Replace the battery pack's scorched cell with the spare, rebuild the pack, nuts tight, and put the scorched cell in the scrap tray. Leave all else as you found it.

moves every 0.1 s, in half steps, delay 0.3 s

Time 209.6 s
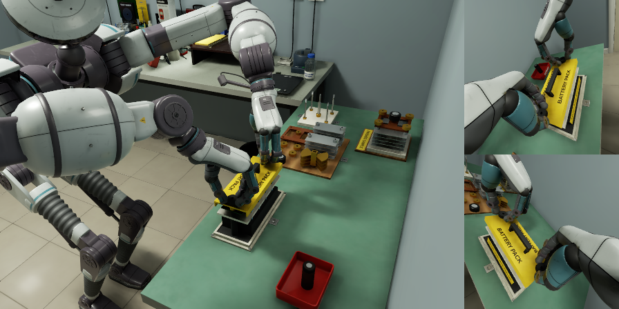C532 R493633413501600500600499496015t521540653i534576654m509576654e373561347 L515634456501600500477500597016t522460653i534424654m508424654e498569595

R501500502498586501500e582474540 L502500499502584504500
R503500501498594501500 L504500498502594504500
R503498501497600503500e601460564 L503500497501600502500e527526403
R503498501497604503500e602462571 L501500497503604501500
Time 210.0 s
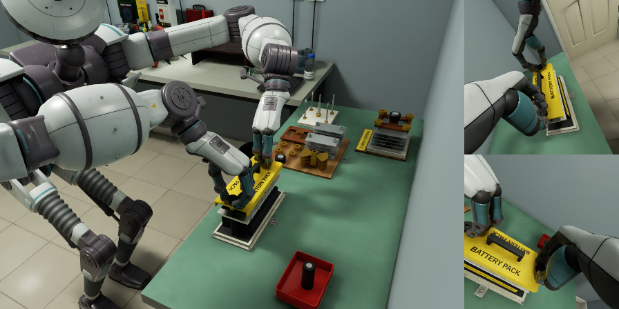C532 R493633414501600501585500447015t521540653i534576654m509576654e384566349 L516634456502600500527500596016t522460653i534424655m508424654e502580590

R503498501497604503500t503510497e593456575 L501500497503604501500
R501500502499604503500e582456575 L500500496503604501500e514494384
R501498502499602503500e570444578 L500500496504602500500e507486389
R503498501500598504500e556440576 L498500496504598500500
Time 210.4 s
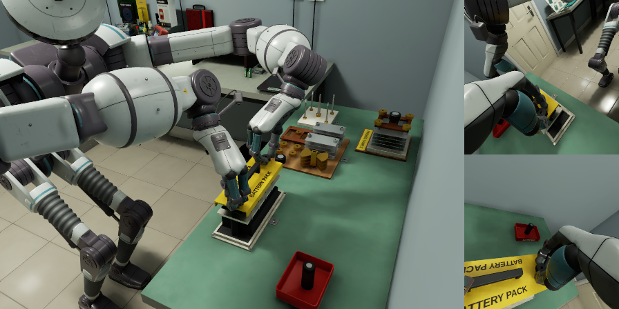C532 R494633414502600501533500405015t521540653i534575654m509576654e402560360 L516635456502600499582499558015t522459653i534424655m508423654e506586574

R502498499500586504500t502506499i499498499m500498499e545452565 L498498496504586500500t499496499i499503499m500502499e497468416
R502498499499570503500t500501500i500499500m500499500e533462553 L499500498504570500500t500499500i500501500m500501500e494462437
R500498500499552503500t500499500i500501500m500500499 L499498498504552498500t500501500i500499500m500499500
R500498500501534502500t500499500m500501500e512492517 L497500499504534498500i500499500m500499500
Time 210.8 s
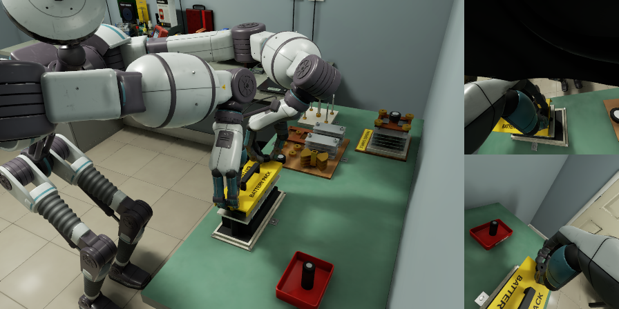C532 R494633414502600500463501407015t521540653i534576654m509576654e416550374 L516635456501600498600499490015t521460653i534424655m508424654e508585553

R500500500501516502500i500501500 L500500500502516499500i500499500m500498500
R501498502501500502500t501499500i500501500m500501500 L500498500502500499500t500501500i500498500m500498500
R499496503501486502500t501496500i500504500m500504500 L500496500500484500500t500504500i500495500m500495500
R499496503501468502500t501494500i500507500m500508500 L500496500500468500500t500506500i500494500m500493500e501498522
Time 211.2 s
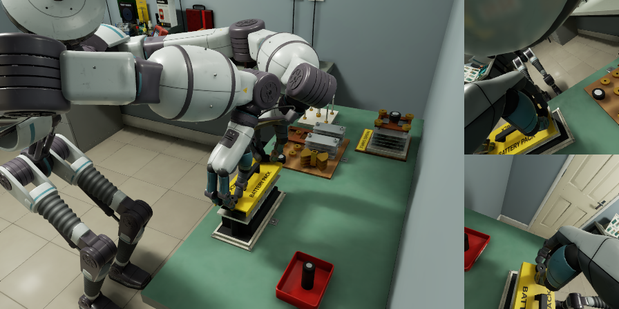C532 R494633413501600499430501428018t520538653i534577654m509577654e420546381 L516635456501600499588499453018t522462653i534423655m508423654e507581544

R498496501500450500500i500507500 L501496502500450500500m500496500
R498496501500430500500i500504500m500503500e468482482 L499496503500430500500e499498557
R498496501500416500500i500501500 L499496503498414501500m501500501
R498496501500406500500 L499494503498404501500e497498596
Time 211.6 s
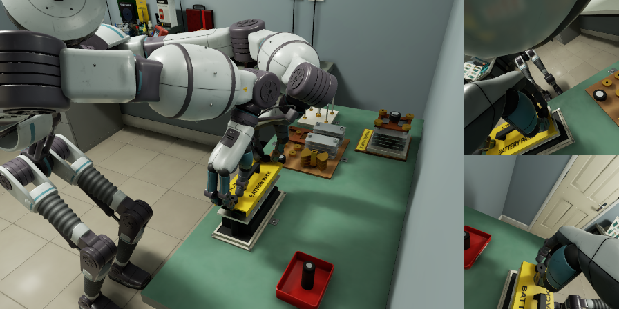C532 R494632414501600500437500423026t521534653i534581654m509581654e420545381 L516634456501600500592499461026t522465653i534418655m508418654e507581545

R498496501501400497500e433512438 L500494504498398501500
R497496499501396497500e422550414 L501496502498396501500
R497498497502396499500e412576401 L498498501496396502500
R498500496502396499500e407586406 L500498500496396500500
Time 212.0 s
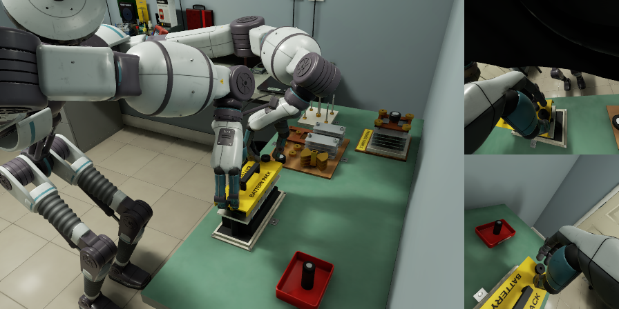C532 R494632414500600500487500401032t521532653i534584654m509584654e412542376 L516634456501600501599499516031t521467653i534416655m509416655e507580559

R498500496502400499500 L499496503496398500500
R497498497501408497500 L498496501496408500500
R497498499503416497500e418536454 L496498502496416500500e470450560
R499500498504424498500 L497498499496424500500
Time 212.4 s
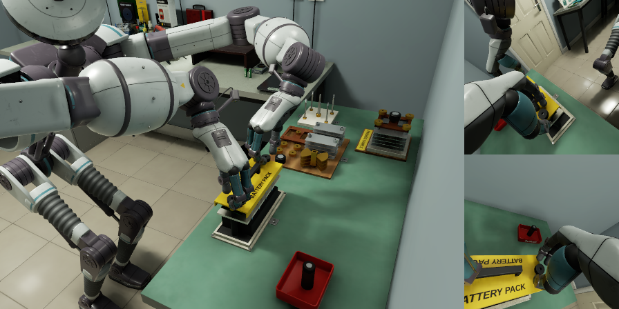C532 R494631414500600499557500418032t521532653i534584654m509584654e396554359 L516633456501600502563498577031t521467653i534416655m509417655e504577580

R500500496504430498500 L497498499497428499500
R500502496504432498500e450528476 L498500501497432499500e477440512
R501502497503434501500 L500500500497434499500e484456507
R499500498503436501500 L500498500499434498500e498498505
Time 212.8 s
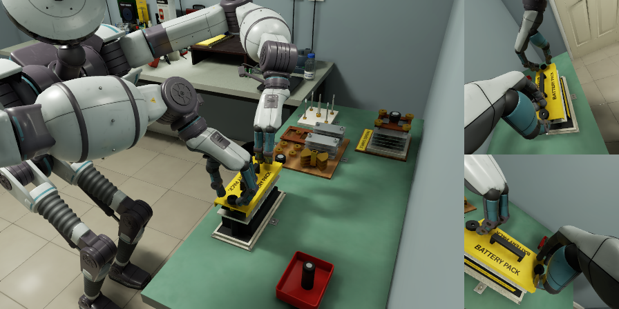C532 R493631414500600499594499465032t521532653i534584654m509584654e380562349 L516632456500600500508500600031t522467653i534416655m509416655e499567592

R500500500503436501500 L500500500499434498500e512536497
R503502497504434500500 L500502500499434498500e518552492
R504502498504432500500 L500502500499432498500e522558477
R501504497503430501500 L500502500499428498500e526558460
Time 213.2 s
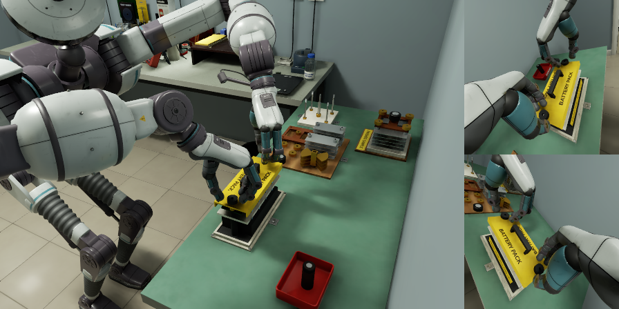C532 R493631413500600498599500511032t521532653i534584654m509584654e372566346 L515632456499600500462500593031t522467653i534416655m509416655e496560594

R501502497503428501500 L501500497502426499500
R502502499503424501500 L501500497502424499500
R502504499503420501500 L498502496502420499500
R502502499501412502500e570540519 L498502496502410499500e515472406
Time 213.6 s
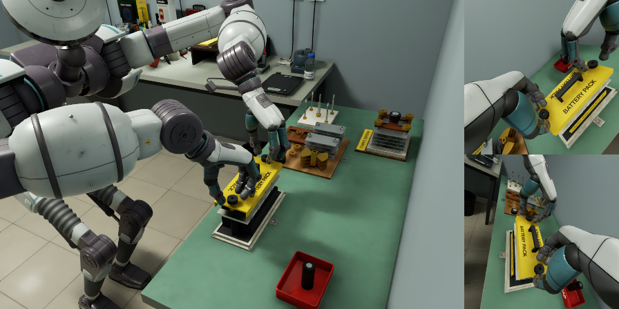C532 R493631413501600499583500555032t521532653i534584654m509584654e372572344 L515633456500600499424500565031t522467653i534416655m509416655e500571590

R503504501501402502500 L499502498502402499500e512466389
R503504503502396504500 L501500497504398498500e507462383
R503504503500396504500 L498504496504396498500e494438380
R503504503499396503500 L498504496504396498500e480414382
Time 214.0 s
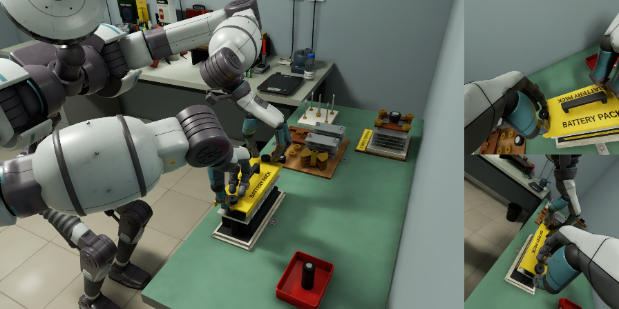C532 R493631412502600499541500591032t521532653i534584654m509584654e382581346 L515633456499600498401499514031t522467653i534416655m509416655e504570575

R501502502499398503500e596490558 L499500498504396498500e468408385
R501502502499402503500e587484557 L500500500503400501500e472436403
R502500504497408503500t500501500m500499500 L502500499503408501500i500502500m500502500e475454419
R502502504497424503500t500504500i500497500m500496500e557486545 L502500499503424501500t500496501i500505500m500506500e476462436
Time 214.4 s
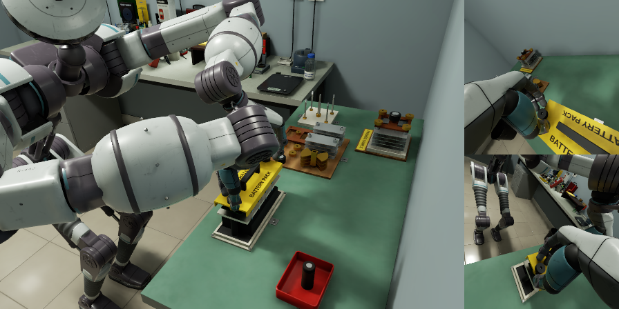C532 R494632413502600500470501595032t521532653i534584654m509584654e401584354 L515634455500600498416499445031t522467653i534416655m509416655e503558553

R502502504496440502500t500508500i500493500m500492500e541468537 L502500499503440501500i500506500e480470450
R500500500496460502500t500504500i500491500m500496500e525462526 L500498500502460499500t500496500i500506500m500506500
R500496500498476501500t500503500i500496500m500495500e512466517 L500498500500476500500t500494500i500505500m500505500
R500500500498490501500t500503500i500496500m500501500 Lt500497499i500501499m500502499
